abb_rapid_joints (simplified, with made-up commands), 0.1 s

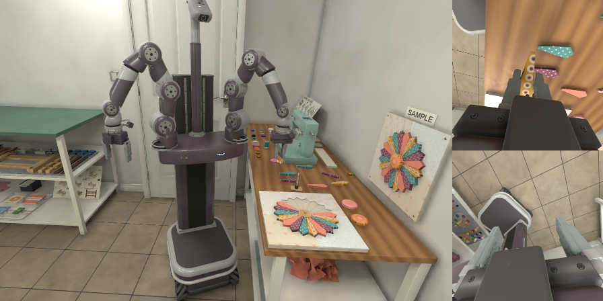R joints 81 -13 25 135 0 32 -47, 92 -393 128, 1 0 -100, -56 -83 0, 94. L joints 37 -7 28 126 -1 33 127, 252 336 122, 0 0 -100, 28 96 0, 24. Torso joints 617. Base. Camera 1160 -261 576, -87 31 -38, 32 95 3
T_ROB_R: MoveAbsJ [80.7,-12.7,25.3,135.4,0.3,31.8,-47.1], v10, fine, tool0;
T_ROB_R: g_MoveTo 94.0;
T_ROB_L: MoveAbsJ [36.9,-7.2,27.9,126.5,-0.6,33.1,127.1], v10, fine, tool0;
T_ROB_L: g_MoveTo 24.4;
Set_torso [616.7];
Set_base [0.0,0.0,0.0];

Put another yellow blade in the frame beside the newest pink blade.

T_ROB_R: MoveAbsJ [81.2,-12.7,25.3,135.4,0.4,31.8,-47.6], v200, fine, tool0;
T_ROB_L: MoveAbsJ [37.1,-7.5,27.9,126.8,-0.5,33.0,126.9], v400, fine, tool0;
T_ROB_L: g_MoveTo 18.4;
Set_base [53.5,-5.1,-3.1];
